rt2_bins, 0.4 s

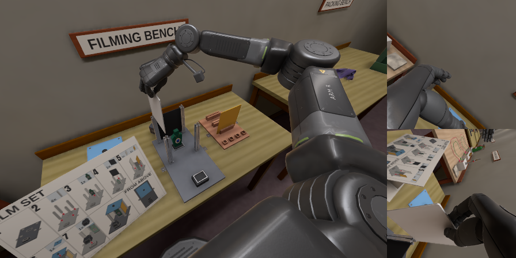R 546 -162 388, 49 8 -87, -8 100 5, 0, tips 14 40 124, 23 53 125, 4 52 125, -10 43 56, -22 42 51. L 455 386 495, 59 -73 -34, -74 -66 12, 96, tips 15 12 123, 21 -106 124, 4 -106 125, -13 -107 122, -28 -104 102. Base. Head -31 46. Camera 61 -41 695, 59 -36 -72, -52 -85 0

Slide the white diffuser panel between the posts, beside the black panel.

0 130 130 119 126 130 125 255 128 128 128 128 128 128 128 128 128 128 128 128 128 128 128 128 128 128 128 128 128 0 128 128 128 128 128 128 128 128 128 128 128 128 128 128 128 128 128 128 128 128
